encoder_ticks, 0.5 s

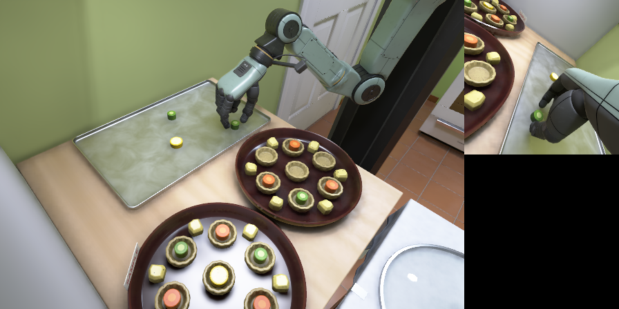R joints 35 3 125 13 -91 -17, 499 -214 31, 3 -1 -100, 97 -24 3, 20, tips 19 29 149, 20 83 150, 8 52 90, -13 48 80. Torso joints 549. Base. Camera 969 167 511, -54 -44 -71, -68 73 7
2447,2080,3467,2197,1017,1860,20,19,29,149,20,83,150,8,52,90,-13,48,80,549,0,0,2048

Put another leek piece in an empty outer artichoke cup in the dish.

2449,2078,3463,2202,1022,1852,8,20,37,149,21,74,150,8,52,90,-13,48,80,549,0,0,2048
